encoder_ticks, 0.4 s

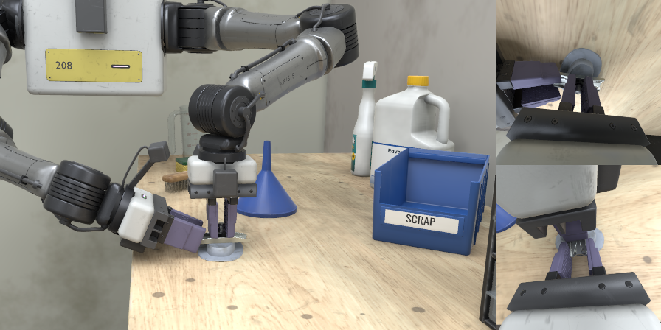R joints 55 -6 -66 47 111 -49 103, 565 219 27, -9 91 -39, 99 10 0, 27. L joints 87 43 -109 91 87 -69 -126, 559 261 37, 0 0 -100, -8 100 0, 13. Torso joints 363. Camera 1316 222 277, -98 10 -19, 10 99 2
2672,1976,1296,2586,3307,1491,3221,27,3042,2536,803,3080,3043,1265,609,13,363

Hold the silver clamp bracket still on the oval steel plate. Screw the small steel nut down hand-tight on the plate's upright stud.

2675,1979,1295,2595,3306,1493,3230,22,3053,2535,794,3079,3055,1268,309,9,359
